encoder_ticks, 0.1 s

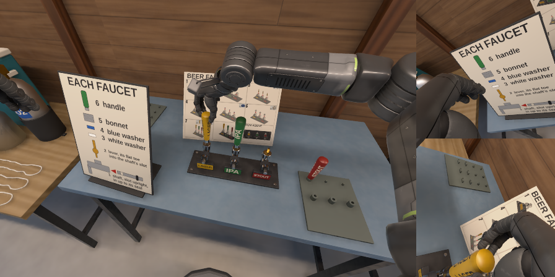R joints 102 36 -97 101 74 -61 45, 519 -82 260, -1 -1 -100, 90 43 -1, 30, tips 14 25 124, 23 70 125, 6 70 125, -10 43 57, -22 41 52. L joints 88 61 -36 127 86 -115 57, 341 270 423, 0 0 -100, -100 0 0, 96, tips 15 12 123, 21 -106 124, 4 -106 125, -13 -107 122, -28 -104 102. Torso joints 385. Base. Head -9 45. Camera 72 -13 619, 69 -11 -71, -16 -99 0
3207,2462,950,3196,2892,1350,2562,30,14,25,124,23,70,125,6,70,125,-10,43,57,-22,41,52,3053,2744,1634,3497,3032,740,2698,96,15,12,123,21,-106,124,4,-106,125,-13,-107,122,-28,-104,102,385,0,0,2048,1941,2566

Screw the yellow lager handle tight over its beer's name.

3168,2484,991,3124,3083,1418,2157,29,14,26,124,23,70,125,6,69,125,-11,43,56,-22,41,52,3050,2745,1633,3498,3030,743,2697,96,15,12,123,21,-106,124,4,-106,125,-13,-107,122,-28,-104,102,386,0,0,2048,1941,2565
